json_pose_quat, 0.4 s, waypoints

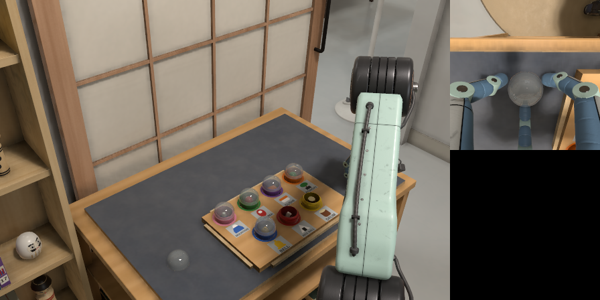R -541 -318 30, 0 0 -100, 87 -50 0, 55, tips 0 -36 147, 30 18 147, -31 18 147. Base. Camera 386 196 861, -52 -62 -58, -76 64 0
{"arm": {"position": [-0.541, -0.318, 0.030], "rotation": [0.001, 0.866, 0.500, -0.001], "gripper": 0.055, "thumb": [0.000, -0.036, 0.147], "index": [0.030, 0.018, 0.147], "middle": [-0.031, 0.018, 0.147]}, "base": [0.000, 0.000, 0.000]}

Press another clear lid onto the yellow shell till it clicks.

{"arm": {"gripper": 0.034, "thumb": [0.000, -0.029, 0.147], "index": [0.025, 0.014, 0.147], "middle": [-0.025, 0.014, 0.147]}}
